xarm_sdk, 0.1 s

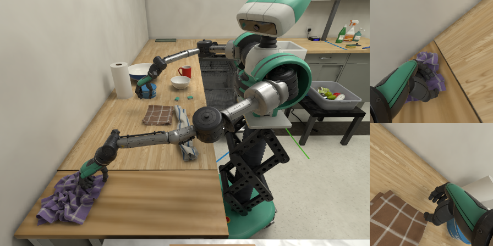R 598 -193 1019, -1 0 -100, 100 1 -1, 37, tips 15 21 124, 21 73 125, 4 73 125, -12 73 122, -27 75 110. L 701 348 925, 0 -1 -100, -100 -6 0, 34, tips 15 -22 124, 21 -71 125, 4 -71 125, -12 -71 121, -28 -74 110. Base. Camera 337 856 1557, 2 -82 -57, -100 -2 -1
right.set_servo_cartesian([597.6, -193.2, 1018.6, -179.4, 0.1, 90.7])
right.set_gripper_position(325)
right.move_thumb(15.0, 20.8, 124.1)
right.move_index(21.0, 72.5, 125.0)
right.move_middle(4.1, 72.6, 125.4)
right.move_ring(-12.1, 72.7, 121.6)
right.move_little(-27.3, 74.9, 109.6)
left.set_servo_cartesian([700.7, 347.7, 925.1, 179.9, -0.6, -86.4])
left.set_gripper_position(301)
left.move_thumb(15.3, -22.3, 124.1)
left.move_index(20.9, -71.5, 125.5)
left.move_middle(4.2, -71.1, 124.9)
left.move_ring(-12.5, -70.7, 121.4)
left.move_little(-27.8, -73.7, 109.5)
base.move(0.0, 0.0, 0.0)

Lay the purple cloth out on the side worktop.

right.set_servo_cartesian([598.0, -192.8, 1018.5, -179.4, 0.1, 90.7])
right.set_gripper_position(326)
right.move_thumb(15.0, 20.9, 124.1)
right.move_index(21.0, 72.4, 125.0)
right.move_middle(4.1, 72.7, 125.2)
right.move_ring(-12.1, 72.8, 121.6)
right.move_little(-27.2, 75.1, 109.6)
left.set_servo_cartesian([698.0, 348.4, 919.6, 179.0, -0.4, -86.4])
left.set_gripper_position(241)
left.move_thumb(15.3, -25.3, 124.1)
left.move_index(20.9, -67.0, 125.5)
left.move_middle(4.2, -68.0, 124.9)
left.move_ring(-12.5, -65.7, 121.4)
left.move_little(-27.8, -68.7, 109.5)
base.move(0.1, 0.0, 0.0)
